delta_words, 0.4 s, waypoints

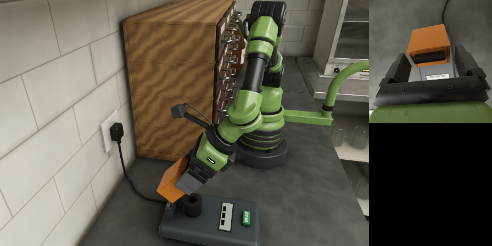R 8 376 459, -56 82 13, 23 0 97, 86. Camera 1435, 0 49 87, 100 1 0

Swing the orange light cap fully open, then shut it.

R left 10 down 9 away 2 tipaway 0
